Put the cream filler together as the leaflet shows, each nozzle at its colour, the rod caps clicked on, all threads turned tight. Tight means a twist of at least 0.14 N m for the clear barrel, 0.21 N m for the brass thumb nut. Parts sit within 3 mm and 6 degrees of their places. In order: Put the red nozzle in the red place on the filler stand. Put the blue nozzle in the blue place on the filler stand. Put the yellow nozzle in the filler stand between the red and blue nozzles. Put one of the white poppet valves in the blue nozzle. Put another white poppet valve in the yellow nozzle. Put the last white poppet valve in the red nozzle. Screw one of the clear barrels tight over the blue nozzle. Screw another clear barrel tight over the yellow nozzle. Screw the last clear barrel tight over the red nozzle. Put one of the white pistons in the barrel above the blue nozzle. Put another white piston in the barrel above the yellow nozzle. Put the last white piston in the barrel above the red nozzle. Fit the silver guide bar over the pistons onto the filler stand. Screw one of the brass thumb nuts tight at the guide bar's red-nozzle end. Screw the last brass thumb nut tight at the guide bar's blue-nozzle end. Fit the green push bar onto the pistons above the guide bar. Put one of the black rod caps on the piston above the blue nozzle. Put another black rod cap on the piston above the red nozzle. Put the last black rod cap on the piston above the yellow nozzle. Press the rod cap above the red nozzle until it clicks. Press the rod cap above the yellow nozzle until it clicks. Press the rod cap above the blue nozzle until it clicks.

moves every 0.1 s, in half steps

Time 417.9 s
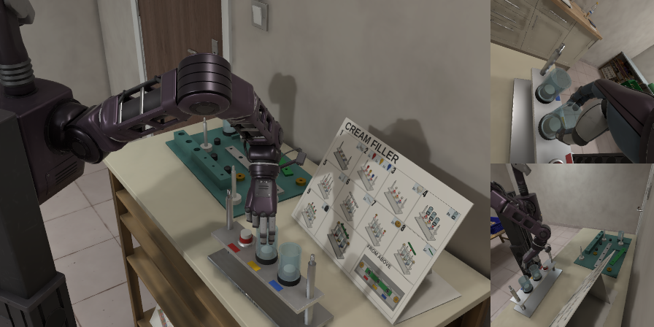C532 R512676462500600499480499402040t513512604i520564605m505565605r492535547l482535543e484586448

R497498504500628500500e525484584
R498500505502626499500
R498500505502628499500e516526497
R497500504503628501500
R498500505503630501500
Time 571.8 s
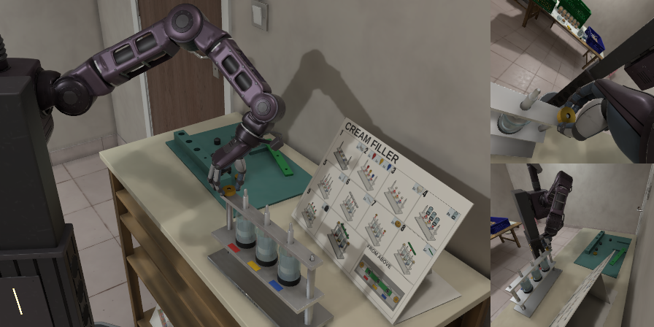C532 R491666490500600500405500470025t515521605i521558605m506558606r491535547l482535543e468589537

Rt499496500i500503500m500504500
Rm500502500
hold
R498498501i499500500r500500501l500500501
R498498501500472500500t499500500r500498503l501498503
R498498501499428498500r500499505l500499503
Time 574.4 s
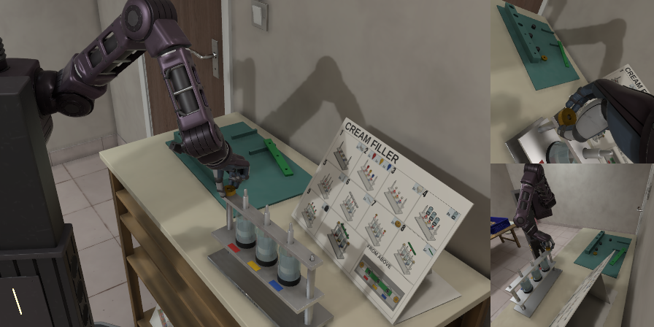C532 R491666490500600500545500589028t513519605i520560606m506560606r491534555l482533550e454575504

R497500504498466501500t500506500i500494500m500494500
Rt499503499i499498499m500499499
Rt499513496i499494498m499494497r500500499l500500499
Rt501523492i498490497m499490496r500500498l501500498
Rt502529489i498487496m499487495
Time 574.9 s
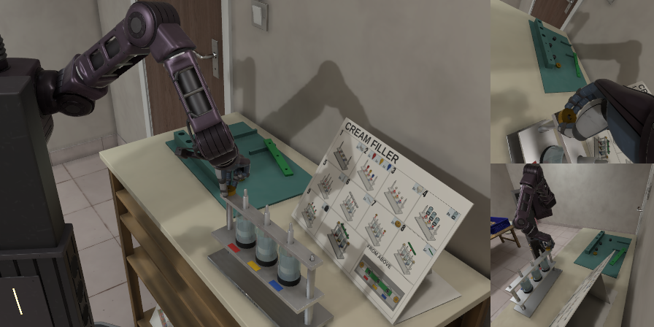C532 R491667490500600500531500595021t514522605i520555605m505556605r491534554l482533549e455577503

Rr500500498l501500498
R499498503500524500500r500500498l501500498
R499498503500568500500t501527490r500500498
R500498504502604499500r500500498l500500498e494472547
R500498504500618500500e519484591
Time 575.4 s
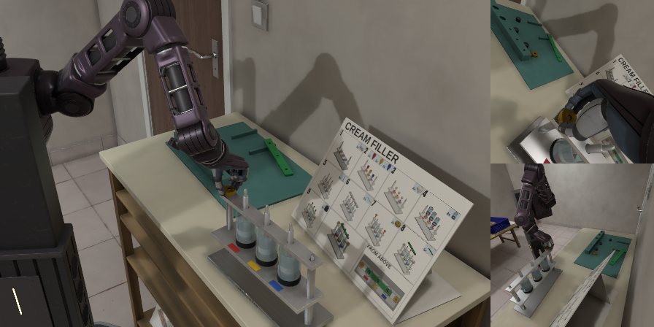C532 R491667490500600501572500570020t513522605i520554605m505556605r492533551l483533546e453573506

R500498504500620500500r500500498l500500498e535498619
R499498503500620500500e532506622
R500498500499620498500t503528489r500501498l500501498e520510617
R499498498499620498500
R497498499500620500500
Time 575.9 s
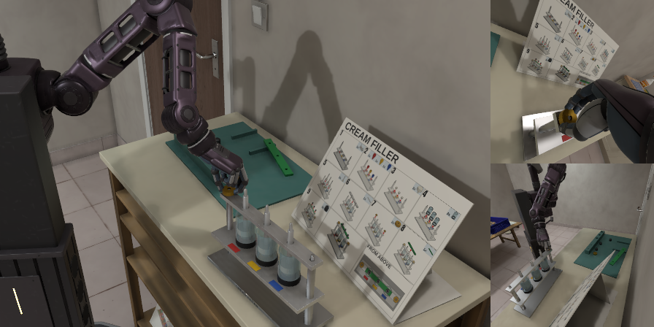C532 R491667491500600500597500474020t512522605i520554605m505556605r492534549l482534544e458573535

R497498499502620499500
R498498501502618499500m500486494r500501499l500501499
R496498500500620500500
R496498500500620500500
R494498501500620500500e511512508
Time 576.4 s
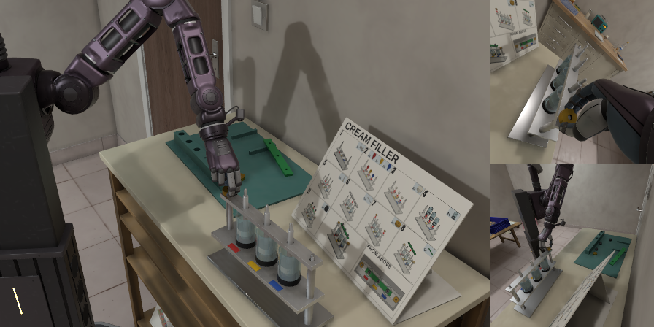C532 R492667490500600500528500404020t513523604i520555605m505556605r492535548l482535543e455572547

R495498503500618500500t503526490r500501499
R495500503501618502500
R495500503503618501500
R493498503503620501500
R494500505503620501500
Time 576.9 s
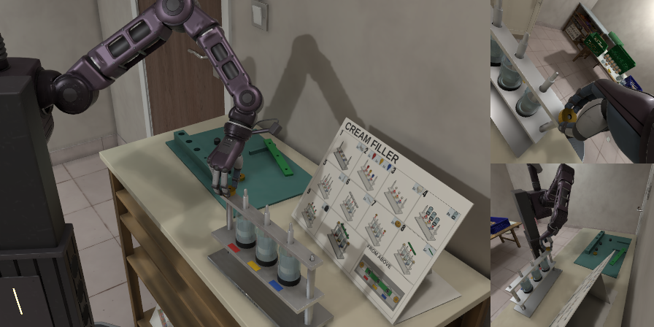C532 R491667490501600500433501425021t514523604i520555605m505556605r492536547l482535543e463580544

R494500505501620502500
R495498504501594502500t500514496i499493498m500493497
R496498506501550502500t499500500i500499500m500500501
Rt499498500i500502500m500502500
Rt499496500i499504500m500504500
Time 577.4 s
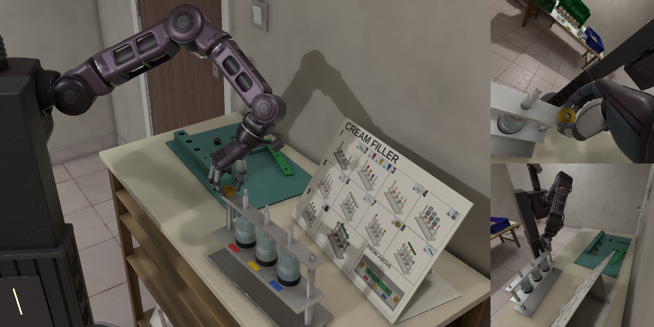C532 R491667490500600500405500470025t515521605i521558606m505558606r492536547l482535543e469589537

Rt499496499m500504499
R496500500t499497500i499502500m500503500
Rm500501500
Rt500499500i500500499
R497498499499476498500m500499500r500500501l500500501
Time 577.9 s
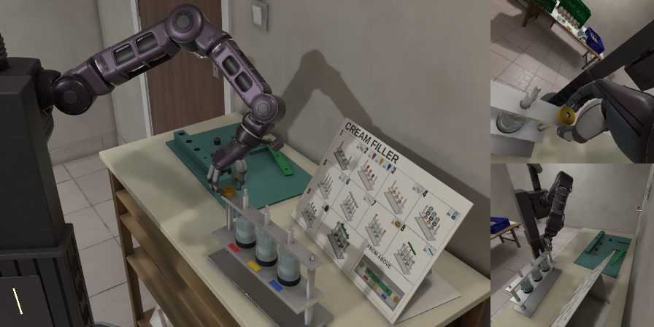C532 R491667491500600501405500468032t514517604i520561605m505562605r492536547l482535543e469589537

R497498499499432498500t499500500r500497503l500499504
R496498502499398498500r500498505
R495496504498384501500t499501500i500500501r500499503
R497496504498382501500r500500502l501498503
R498498501499382498500r500500502l501499503
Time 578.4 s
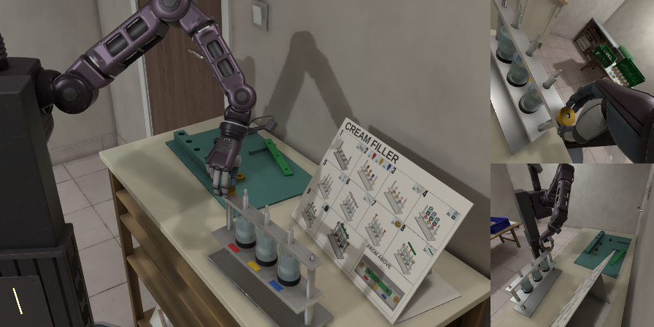C532 R491667490499600500464500407031t513518604i520561606m505561605r492534551l482533547e461578545

R500500500499382498500i500499500
R500498500499382498500r500500502
R499498503499382498500r500500502l500500501
R499498503500382500500
R499500503500382500500r500500502e508506480
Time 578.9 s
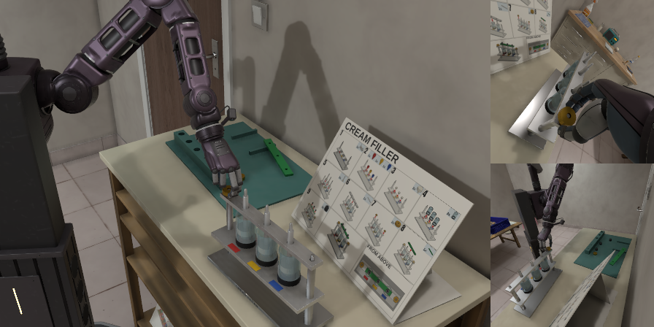C532 R491667490499600500561501421030t513518604i520561606m505561605r492534554l482533550e455573547

R501500502499382498500
R501498502501382497500e521510437
R498498501501382497500
R498498501500382500500
R498500501500382500500e517520421
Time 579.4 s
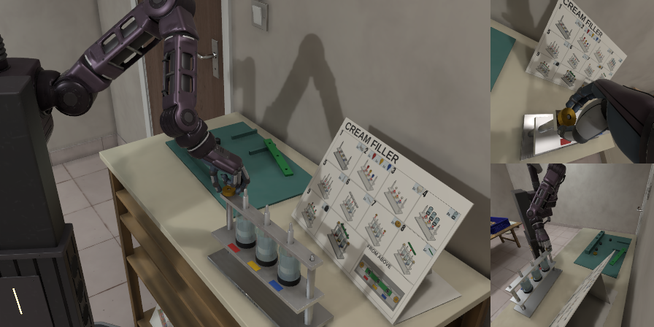C532 R491667490499600499600501510030t513518604i520561606m505561605r492534556l482533550e460575533

R498500505500384500500e490498396
R495500504502396499500e459478373
R496496500500402500500e454482376
R497496499499398498500e474508404
R498500501497396499500t500505500i500494500m500495500e499528438
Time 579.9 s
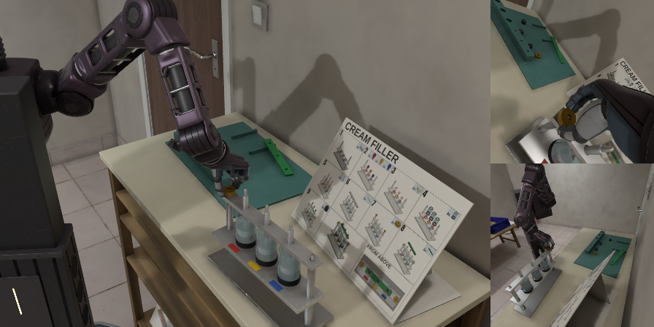C532 R491666490501600500553499585030t513518604i520560606m505561605r492534556l482533550e454574507

R499502503498426501500
R497500504499466503500t500505500i500494500m500495500
Rt499499500i500499500m500494500
R495498504500500500500t500507499i500496499m500497499
Rt501518495i499491497m500493497r500500498l500501498
Rt502522494i499490497m500492496l501500498
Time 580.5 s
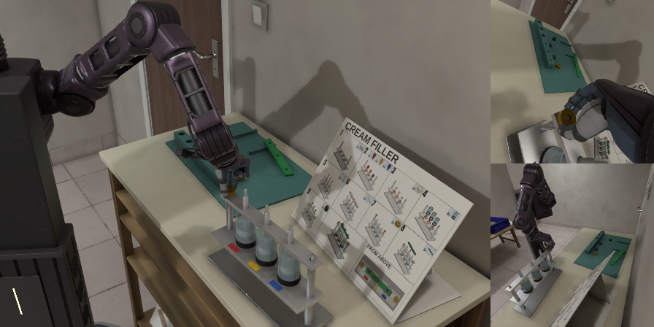C532 R491667490500600500531500595024t513519605i520555606m505555606r492534556l482533550e455577503

Rr500500497
R496498502500526500500t502521493i498490497m499491496l501500498
R497498504500572500500r500500498e486476518
R497498504500608500500t503521494r500500498l500500498e496470553
R498498505500624500500t503522493i498489497r500500498l500500498e522484596
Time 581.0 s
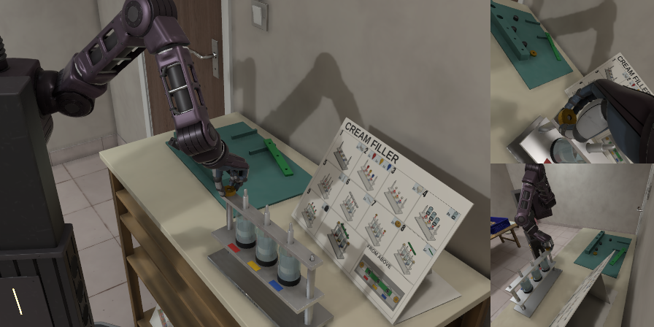C532 R491667490500600500574500568022t512521604i520555605m504556605r492534551l483533546e453573507

R499498503500626500500t504525492i498488496m500489496r500500498e534498621
R499498503500626500500t504527490i498488496m500487495r500500498l500500498e531510629
R499498498499616498500t505520494i499492498m500490497r499500498l500501498e518510611
R498498496499596498500t507520494i499493498m500489496
R496498497500580500500r500501498
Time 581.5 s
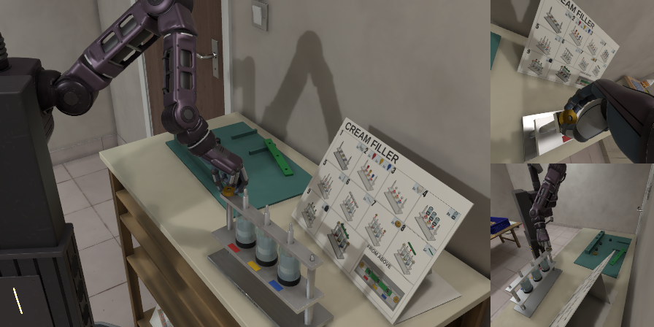C532 R491667491500600500599500485021t511522604i520553605m505556606r492533549l482534544e458574534

R496498500500574500500r500501499l500501499
R496498500500574500500t505522493i498490497m499487495
R496498500500574500500t506524492i498488496m499486494r500501499
R496498500500564500500t507526490i498487495m499484492
R496498500500500500500r500501499
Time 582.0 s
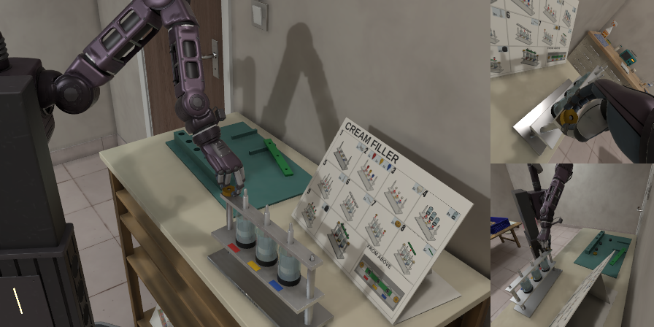C532 R492667491500600500571500430019t509523604i521552605m506558606r492535547l482535543e456573546

Rt510525490m499482492r499501500
Ri497489496
hold
hold
R497498499500502500500
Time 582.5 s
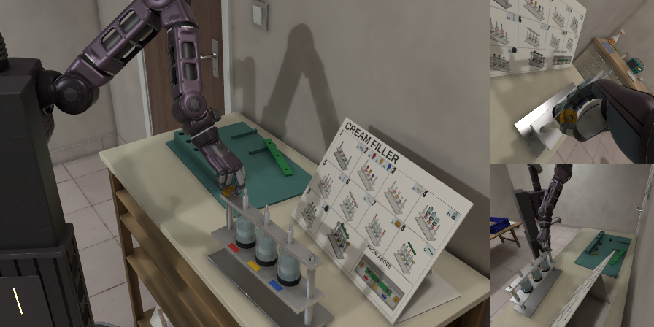C532 R491667491500600500579500439019t512523604i521553605m506557605r491536547l482535543e456573545

R495498498500512500500
R494498496500526500500
R494498496498534501500t509525491i497487496
R494498496498534501500
R492498497500522500500
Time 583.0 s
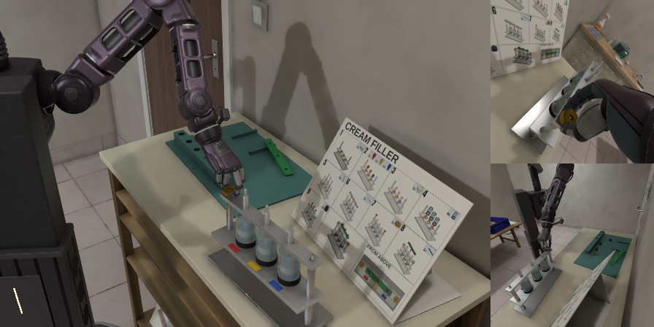C532 R492667491500600500564500423020t511523604i521552605m506558606r491536547l482535543e456573547

Rt511526490
hold
hold
R496498500500500500500
hold
hold
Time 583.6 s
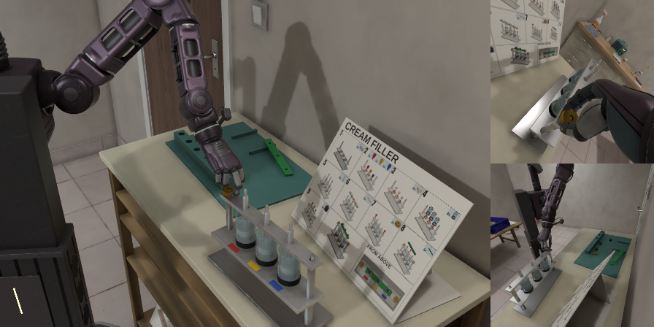C532 R492667491501600500563500422019t511523604i520552605m506558606r491536547l482535543e455573547

Rt512526489m498482492
R498498501500500500500
hold
hold
hold
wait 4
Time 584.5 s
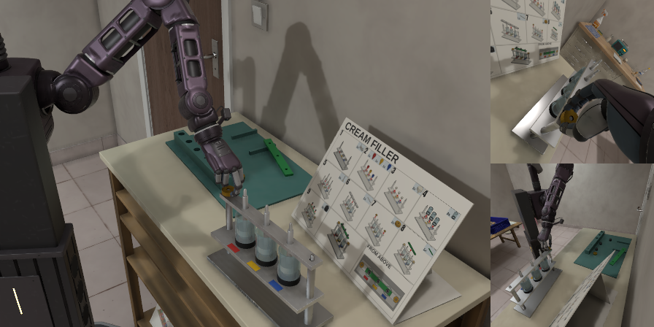C532 R492667491501600500564500423019t512523604i520552605m506558606r491536547l482535543e456573547

R495498498500500500500t510522492i498491496m499485494
R494496496498490501500t504508498i499497499m499494498
R494484496498452501500t500499500i500501500m500501500
R495472504498412501500t500497500i500503500m500503500e500494473
R497466546500394500500t499496500i500504500m500505500e502506513
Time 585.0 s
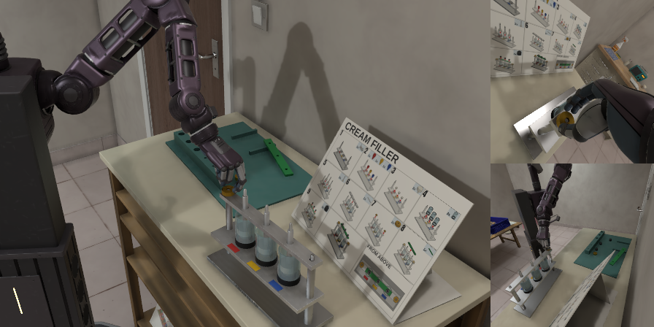C532 R491663491500600500588500453023t513521604i520554605m506559606r491536547l482535543e455572544

R499478596500396500500t499497500i500506500r500499502l500499502e504524556
R502502630500402500500t500493500i500511500m500507500r500499503l500499504e502522559
R505522640500402500500m500504500
R504536638500398500500r500499505
R504542633500398500500l501498503
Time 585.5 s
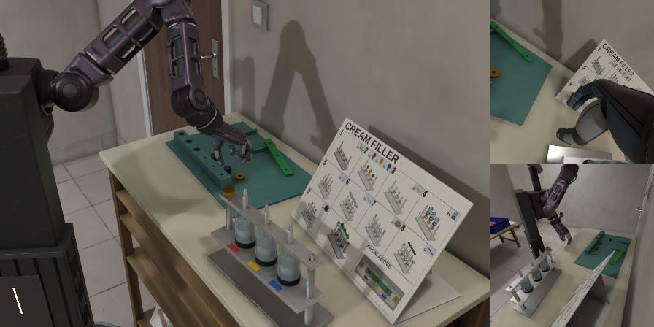C532 R492667522500600499593501536040t512513604i520565605m506566606r491534552l482534547e455576554

R506550632502402499500r500500504l501499503
R507556634503402501500r500500502
R505562631503404501500r500500502
R503564627502408499500l500500501
R503574623502412499500e532554511
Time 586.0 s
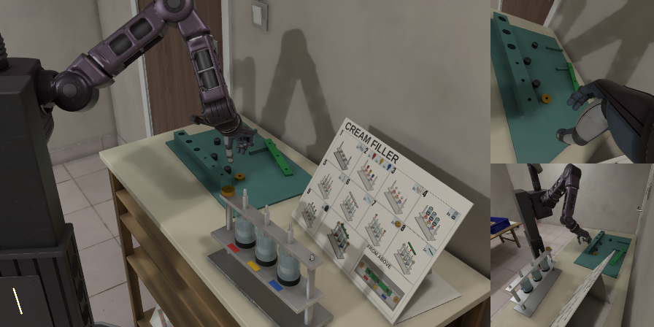C532 R494681553500600500539501592040t512513604i520566605m506566606r491534556l482533550e460582556

R503582614502416499500
R502598597502430499500
R502602574502446499500
R501570544501468497500
R500528518
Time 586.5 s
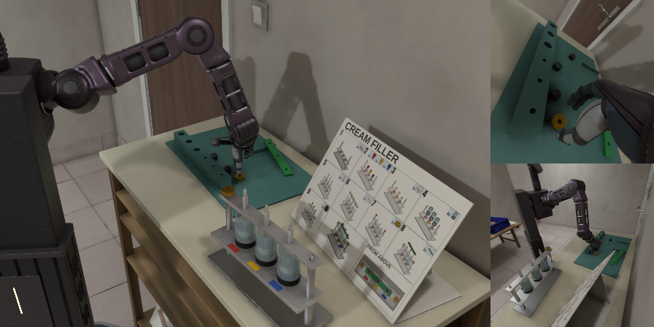C532 R495702571500600500493500600040t512513604i520566605m506566606r491534556l482532550e469599556

hold
hold
hold
R501524502
R503544501t500505500i500495500m499494499
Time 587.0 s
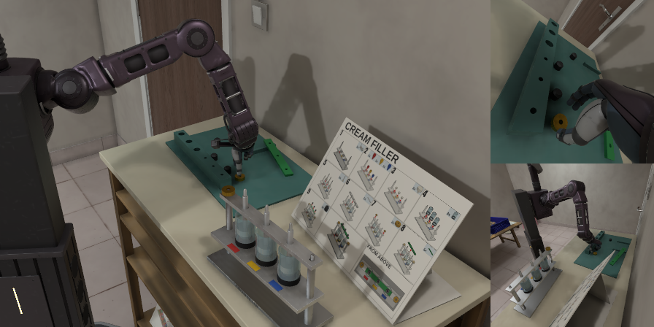C532 R495705571500600500493500600040t512513604i520566605m506566606r491534556l482532550e469600555

R502544499
R500528500i500495500m500495500
R496514502500500500500t500503500i500499500m500499500
R496504502t501511498i499495499m500495499r500500498l500501499
Rt500504500i499497500m500498500r500500499l501500500
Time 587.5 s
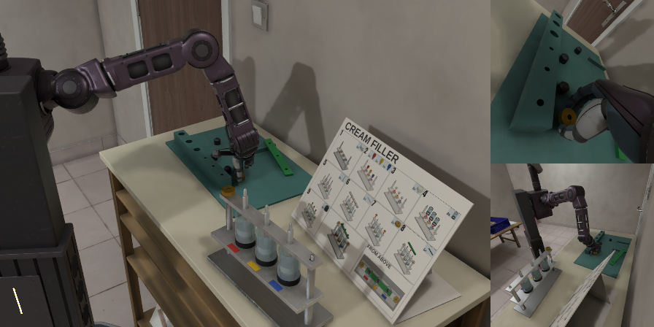C532 R495710571500600500493500600025t513521604i520559605m505559605r491534555l482533549e472606553

Rt501510498i499494499m500494499r500500498l501501498
Rt501516495i499491498m500490497r500500497
R497490499500502500500t502520494i499490498m500489496
R495452498500510500500t502521493i499489497m500488496l500500498e482464522
R492408497500518500500t501521493i499488497m499487496r500500498l500500498e464428535
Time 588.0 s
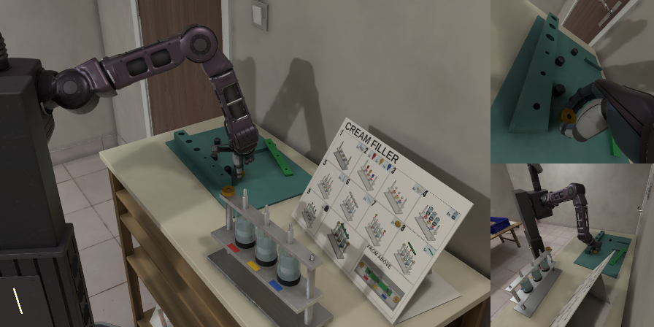C532 R495707571500600500496500600022t513522604i520557605m506557605r491534552l482534547e471603554

R489380496500524500500t502524491i499487496m499487495r500500498e448406536
R488376494500526500500m499487495r500500498l500500498e442406528
R490378494500526500500t502525491r500500498e438412523
R493382495500526500500r500501498l500501498e433418519
R492402497500520500500e442436512
